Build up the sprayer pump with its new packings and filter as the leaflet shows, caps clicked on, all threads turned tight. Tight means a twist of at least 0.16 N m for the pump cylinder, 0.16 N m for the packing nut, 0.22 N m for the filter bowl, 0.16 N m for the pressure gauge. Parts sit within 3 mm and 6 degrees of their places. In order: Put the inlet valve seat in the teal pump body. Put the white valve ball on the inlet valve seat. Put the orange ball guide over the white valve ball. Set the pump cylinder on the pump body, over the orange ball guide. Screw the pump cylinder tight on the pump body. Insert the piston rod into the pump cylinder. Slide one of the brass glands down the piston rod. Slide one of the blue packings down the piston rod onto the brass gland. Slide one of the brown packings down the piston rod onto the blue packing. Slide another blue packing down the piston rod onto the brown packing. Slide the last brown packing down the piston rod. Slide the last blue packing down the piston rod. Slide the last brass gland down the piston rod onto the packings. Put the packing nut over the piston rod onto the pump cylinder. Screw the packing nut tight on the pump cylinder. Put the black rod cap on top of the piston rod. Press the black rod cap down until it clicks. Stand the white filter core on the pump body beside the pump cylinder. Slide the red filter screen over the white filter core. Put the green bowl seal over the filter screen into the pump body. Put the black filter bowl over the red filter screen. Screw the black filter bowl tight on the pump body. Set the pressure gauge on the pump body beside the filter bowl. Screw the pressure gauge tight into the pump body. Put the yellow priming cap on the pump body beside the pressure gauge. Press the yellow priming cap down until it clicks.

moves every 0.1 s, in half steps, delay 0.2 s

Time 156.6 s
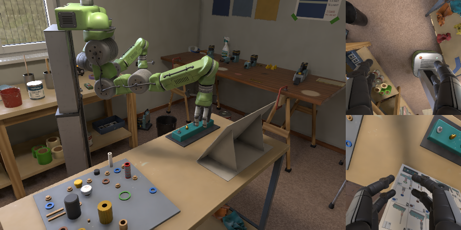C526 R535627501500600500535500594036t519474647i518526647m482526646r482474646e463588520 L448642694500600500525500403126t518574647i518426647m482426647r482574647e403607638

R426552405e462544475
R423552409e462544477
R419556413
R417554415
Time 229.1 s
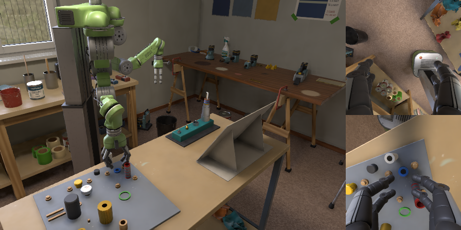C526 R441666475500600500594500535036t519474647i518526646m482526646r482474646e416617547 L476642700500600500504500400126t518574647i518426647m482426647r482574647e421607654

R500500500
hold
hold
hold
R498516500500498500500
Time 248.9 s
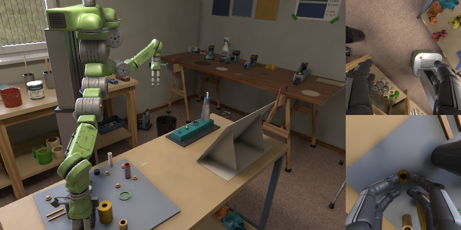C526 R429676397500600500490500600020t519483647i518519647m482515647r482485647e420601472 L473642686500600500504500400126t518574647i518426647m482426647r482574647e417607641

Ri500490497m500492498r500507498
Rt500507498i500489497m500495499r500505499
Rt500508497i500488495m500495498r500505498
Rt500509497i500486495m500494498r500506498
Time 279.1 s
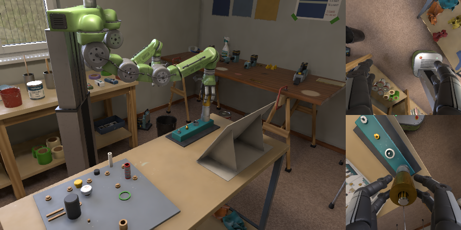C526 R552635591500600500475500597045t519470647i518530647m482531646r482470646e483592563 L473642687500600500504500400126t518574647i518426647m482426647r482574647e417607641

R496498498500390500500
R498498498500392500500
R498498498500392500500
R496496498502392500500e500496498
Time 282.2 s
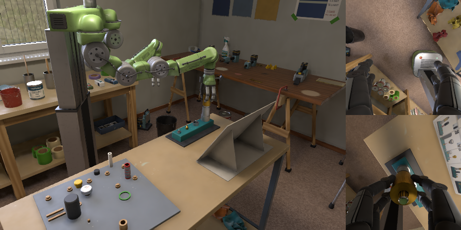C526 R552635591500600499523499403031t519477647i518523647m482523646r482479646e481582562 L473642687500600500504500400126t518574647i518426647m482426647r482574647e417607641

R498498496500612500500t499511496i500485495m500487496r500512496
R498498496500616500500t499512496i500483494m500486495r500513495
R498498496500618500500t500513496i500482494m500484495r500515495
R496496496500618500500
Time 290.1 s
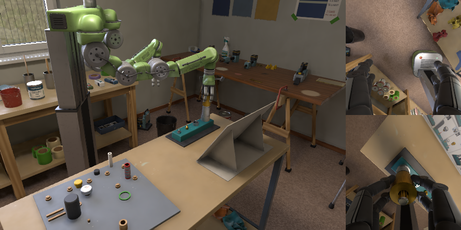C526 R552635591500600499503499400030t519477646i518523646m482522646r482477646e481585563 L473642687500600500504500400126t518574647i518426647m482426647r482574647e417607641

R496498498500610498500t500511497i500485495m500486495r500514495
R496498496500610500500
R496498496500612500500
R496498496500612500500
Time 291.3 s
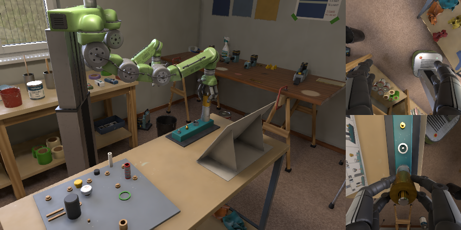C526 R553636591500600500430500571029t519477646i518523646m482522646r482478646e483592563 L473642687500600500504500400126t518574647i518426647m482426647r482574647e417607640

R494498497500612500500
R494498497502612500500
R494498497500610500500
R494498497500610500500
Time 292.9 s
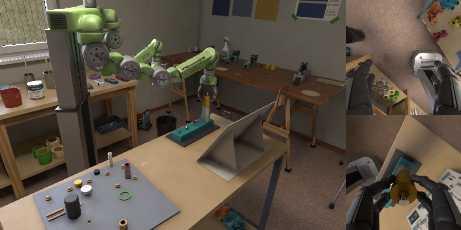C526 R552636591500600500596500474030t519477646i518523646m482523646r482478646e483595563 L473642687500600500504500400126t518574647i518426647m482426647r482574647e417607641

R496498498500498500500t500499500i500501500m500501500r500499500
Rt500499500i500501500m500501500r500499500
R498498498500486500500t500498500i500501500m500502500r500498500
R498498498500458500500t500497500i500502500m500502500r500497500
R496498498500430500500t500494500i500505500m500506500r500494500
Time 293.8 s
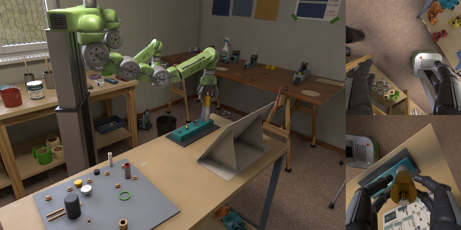C526 R552636591500600500596500529044t519470647i518530646m482529647r482470646e483594563 L473642687500600500504500400126t518574647i518426647m482426647r482574647e417607641

R498498496500390500500
R498498498500390500500
R496498498500390500500
R496498498500390500500
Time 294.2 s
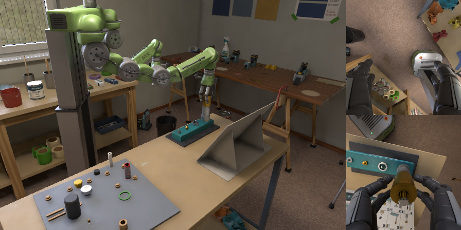C526 R553636591500600500546500589044t518470647i518530647m482530647r482469646e483594563 L473642687500600500504500400126t518574647i518426647m482426647r482574647e417607641

R496498498500390500500
R496498498500390500500
R496498498500392500500
R498498498500392500500
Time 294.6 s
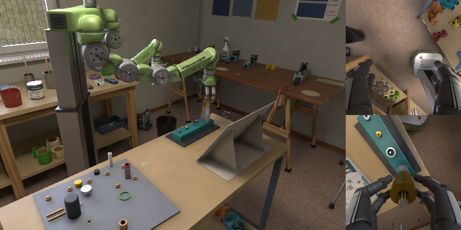C526 R552636591500600500469500595044t518470647i518530646m482530647r482469646e483593563 L473642687500600500504500400126t518574647i518426647m482426647r482574647e417607641

R498498498500390500500
R496498498500390500500
R496498498500390500500e502496500
R496498498500390500500
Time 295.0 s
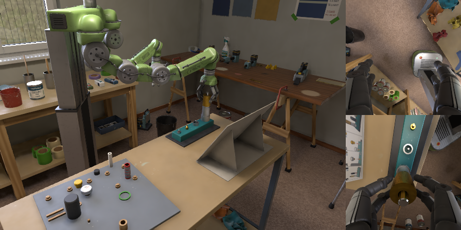C526 R552636591500600500410500545044t518470647i518530647m482530647r482469646e483591563 L473642687500600500504500400126t518574647i518426647m482426647r482574647e417607641

R498498498500390500500
R498496498500392500500
R496498496500392500500
R496498498502390500500
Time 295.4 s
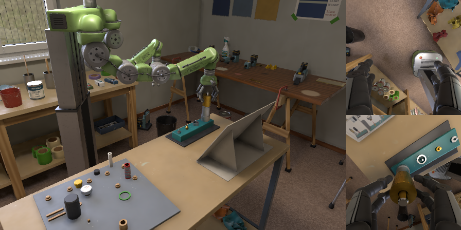C526 R552636591500600500406499467044t518470647i518530647m482530647r482469646e482589563 L473642687500600500504500400126t518574647i518426647m482426647r482574647e417607641

R496498498502390500500
R498498498500390498500
R498500498500390498500
R496498498500396500500
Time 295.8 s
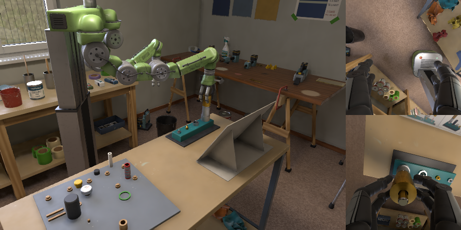C526 R552636591499600500448500414044t518470647i518530647m482530647r482469646e482586563 L473642687500600500504500400126t518574647i518426647m482426647r482574647e417607641

R496496498500408500500
R498498496500430500500
R498498498500464500500
hold
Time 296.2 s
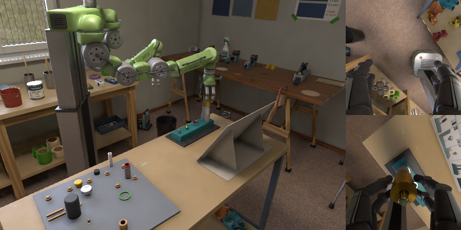C526 R552636591500600499527499404044t518470647i518530647m482530647r482469646e481583563 L473642687500600500504500400126t518574647i518426647m482426647r482574647e417607641

R496498498
R496500496502500500500
hold
R498498498500500500500
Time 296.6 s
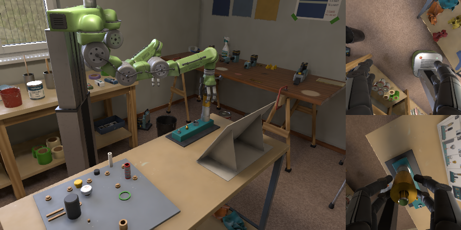C526 R552636591500600499536499407044t518470647i518530647m482530647r482469646e481582563 L473642687500600500504500400126t518574647i518426647m482426647r482574647e417607641

hold
hold
R496498498t500505500i500496500m500496500r500504500
Rt500510500i500490500m500490500r500510500
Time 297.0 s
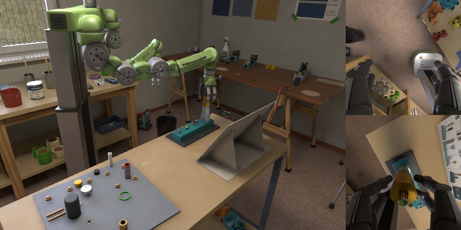C526 R552636591500600500536500407044t518470647i518530646m482530647r482469646e481582562 L473642687500600500504500400126t518574647i518426647m482426647r482574647e417607641

Rt500502500i500497500m500497500r500503500
Rt500506498i500491498m500491498r500509498
Rt500509497i500486496m500487496r500513496
Rt500507498i500490497m500491497r500509497
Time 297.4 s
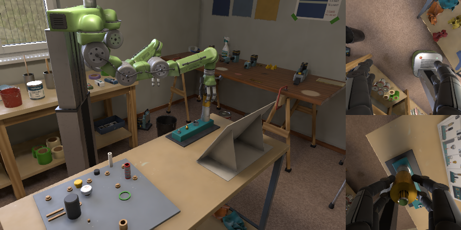C526 R552636591500600500536500407035t518475647i518526647m482525647r482475647e481582562 L473642687500600500504500400126t518574647i518426647m482426647r482574647e417607641

R496498498500512500500t500506498i500490497m500492498r500509498
R496498498500540500500t500507498i500489497m500491498
R498498498500570500500
R498498498500592498500r500509497
R496498498500604498500t500508498i500487497m500490497r500511497
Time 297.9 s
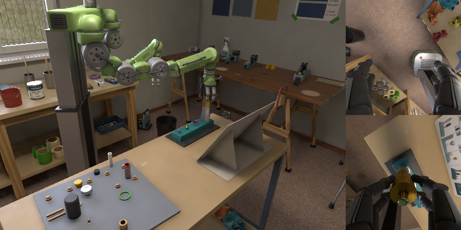C526 R552636591500600500524500403031t518477646i518524646m482522646r482477646e481583562 L473642687500600500504500400126t518574647i518426647m482426647r482574647e417607641

R496498498500608500500t500509497i500486496m500488496r500513496
R498498498500610500500t500510497i500484495m500487496r500514496
R498498498500610500500
R496498496500610500500
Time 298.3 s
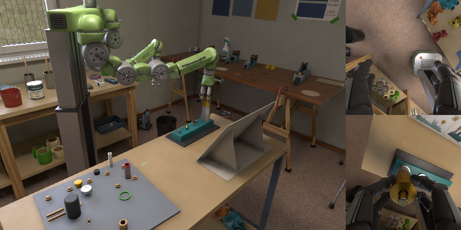C526 R552636591500600500454500411031t519477646i518523646m482522646r482477646e482586563 L473642687500600500504500400126t518574647i518426647m482426647r482574647e417607641

R496498496500610500500
R498498496500610500500
R496498496500610500500
R496498496500610500500
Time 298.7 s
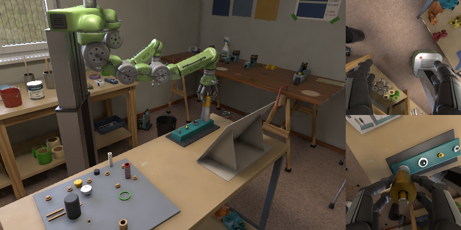C526 R552636591500600500404500470030t519477646i518523646m482521646r482477646e482589563 L473642687500600500504500400126t518574647i518426647m482426647r482574647e417607641

R496498496500610500500
R496498496500610500500
R496498496500610500500
R496498496500610500500
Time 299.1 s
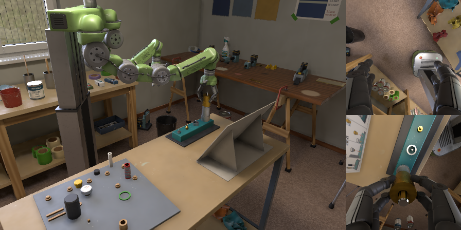C526 R553636591500600500412500548030t519477646i518523646m482521646r482477646e483592563 L473642687500600500504500400126t518574647i518426647m482426647r482574647e417607641

R496498496500610500500
R494498496500610500500
R494498497500610500500
R494498497500610500500
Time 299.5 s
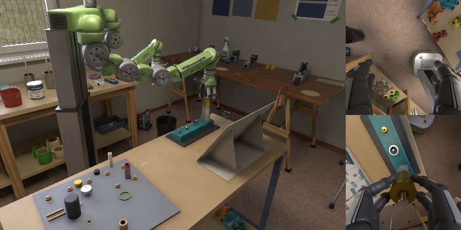C526 R553636591500600500473500596030t519477646i518523646m482521646r482477646e483593563 L473642687500600500504500400126t518574647i518426647m482426647r482574647e417607640

R494498497500610500500
R494498497500610500500
R494498497502610500500
R494498497502610500500
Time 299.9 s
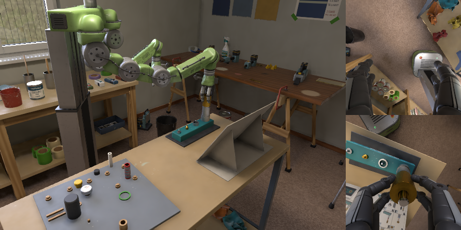C526 R553636591500600500550500587030t519477646i518523646m482521646r482477646e483594563 L473642687500600500504500400126t518574647i518426647m482426647r482574647e417607640

R494498497500608500500
R496498498500604500500
R496498498500592500500
R496498498500570500500
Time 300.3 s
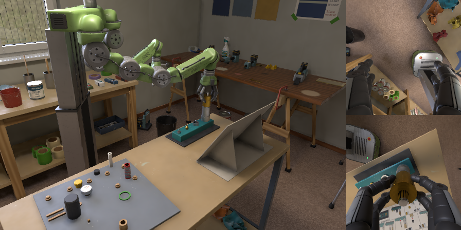C526 R553636591500600500594500534030t519477646i518523646m482521646r482478646e483594563 L473642687500600500504500400126t518574647i518426647m482426647r482574647e417607640

R496498500500538500500
Rt499506498i501489496m501492497r501510497
Ri501489496m501491497r501510497
Rt499508497i501487495m501489496r501512496
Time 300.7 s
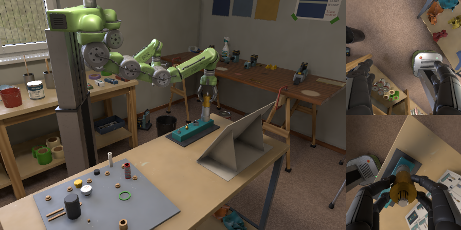C526 R553636591500600500597500475030t519477646i518523646m482521646r482478646e483594563 L473642687500600500504500400126t518574647i518426647m482426647r482574647e417607641

Rt500505499i501492498m501493498r501507498
Rt500501500i500498500m500499500r500501500
R496496498500498500500t500499500i500501500m500501500r500499500
Rt500498500i500501500m500501500r500499500
R496498498500486500500t500498500i500501500m500502500r500498500
R496498498502458500500t500497500i500502500m500502500r500498500
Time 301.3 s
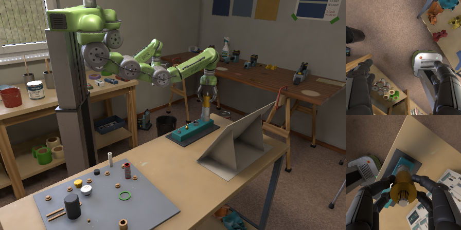C526 R552636591500600500597500475033t519476646i518525647m482523646r482476646e483594563 L473642687500600500504500400126t518574647i518426647m482426647r482574647e417607641

R496498498502430500500t500495500i500505500m500506500r500494500
R496498498500408500500m500507500r500495500
R496498498500396498500i500503500m500506500
R498498498500390498500m500502500
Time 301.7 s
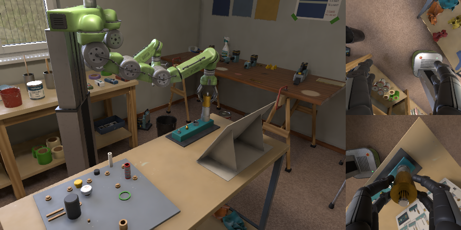C526 R552636591500600500600500495037t519474646i518527647m482525646r482474646e483594563 L473642687500600500504500400126t518574647i518426647m482426647r482574647e417607641

R498498496500390500500t500499500
R496498498500390500500
R496498498500390500500
R496498498500390500500
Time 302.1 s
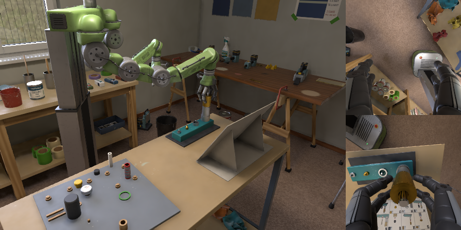C526 R552636591500600500570500572044t519470646i518530647m482531646r482470647e483594563 L473642687500600500504500400126t518574647i518426647m482426647r482574647e417607641

R498496498500390500500
R496498496500390500500
R496500498500392500500
R496500498500392500500
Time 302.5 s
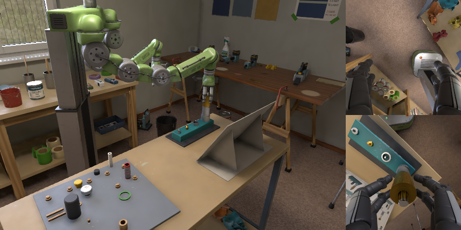C526 R552636591500600500497500600045t519469646i518530647m482531646r482470647e483593563 L473642687500600500504500400126t518574647i518426647m482426647r482574647e417607641

R498498498500390500500
R496498498500390500500e502496500
R496498498500390500500
R498498498500390500500
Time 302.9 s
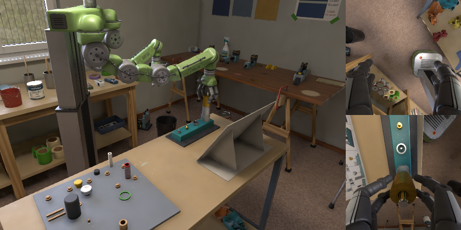C526 R552636591500600500427500568045t519469646i518530647m482531646r482470647e483591563 L473642687500600500504500400126t518574647i518426647m482426647r482574647e417607641

R496498498500390500500
R496498498500392500500
R496498496500390498500
R498498496502390500500
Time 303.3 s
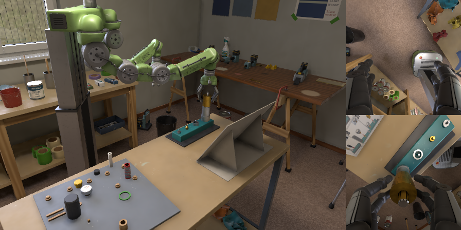C526 R552636591499600500400499505045t519469646i518530647m482531646r482470647e482590563 L473642687500600500504500400126t518574647i518426647m482426647r482574647e417607641

R498498498502390500500
R498496498500392500500
R496498498500392500500e498494500
R496498498500390500500
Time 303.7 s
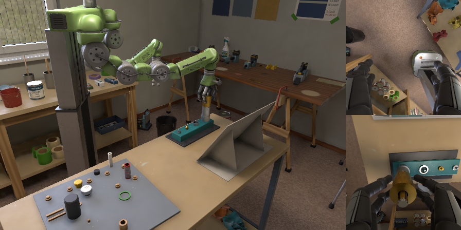C526 R552636591499600500434500425045t519469646i518530647m482531646r482470647e482587563 L473642687500600500504500400126t518574647i518426647m482426647r482574647e417607641

R496500498500396500500
R496498498500408500500
R496498498502430500500
R498498498502462498500
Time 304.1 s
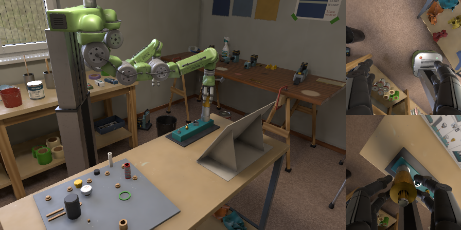C526 R552636591500600499505499400045t519469646i518530647m482531646r482470647e481585563 L473642687500600500504500400126t518574647i518426647m482426647r482574647e417607641

R498498496
hold
hold
Rt500504500i500496500m500496500r500504500
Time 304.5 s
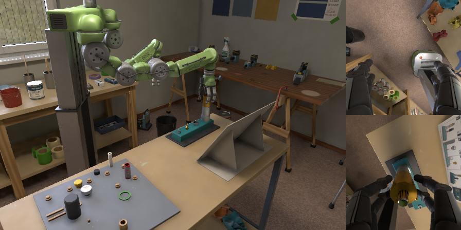C526 R552636591500600500537500407045t519469646i518530647m482531646r482470647e481584562 L473642687500600500504500400126t518574647i518426647m482426647r482574647e417607641

Rt500510500i500490500m500490500r500510500
Rt500503500i500498500m500498500r500502500
Rt500505499i500491498m500492498r500508498
Rt500509497i500486495m500487496r500513495
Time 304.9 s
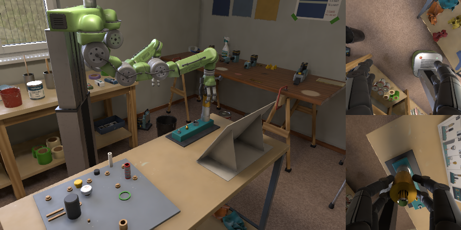C526 R552636591500600500537500407038t519474646i518527647m482527646r482473647e481584562 L473642687500600500504500400126t518574647i518426647m482426647r482574647e417607641

Rt500510497i500484495m500486496r500515495
R496498498500512500500i500486496r500512496
R496498498500540500500m500490497r500512497
R496498498500570500500
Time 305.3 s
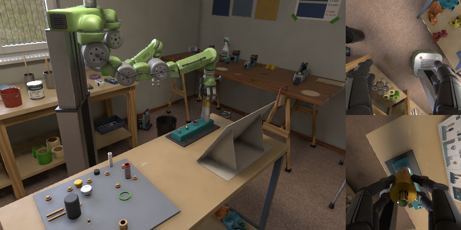C526 R552636591500600500536500407030t519477646i518523646m482521645r482478645e481584562 L473642687500600500504500400126t518574647i518426647m482426647r482574647e417607641

R496498498500592500500
R496498498500604500500t500510497i500485495m500488496r500514496
R498498498500610500500t500511496i500483494m500486495r500516494
R498498498500612500500t500512495i500481493m500484494r500518493
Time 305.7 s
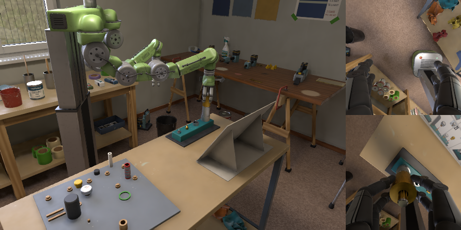C526 R552636591500600500483500401030t519477646i518523646m482521645r482478646e481586562 L473642687500600500504500400126t518574647i518426647m482426647r482574647e417607641

R496498498500610500500t499512496r500518494
R496496496500610500500
R496496496500610500500
R496496496500612500500
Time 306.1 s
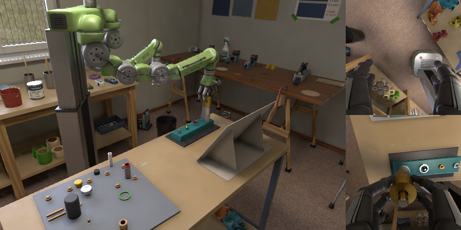C526 R552636591500600500418500443029t519478645i518522646m482521645r482478645e482589563 L473642687500600500504500400126t518574647i518426647m482426647r482574647e417607641

R496496496500610500500
R496496496500610500500
R496496496500610500500
R496496496500610500500
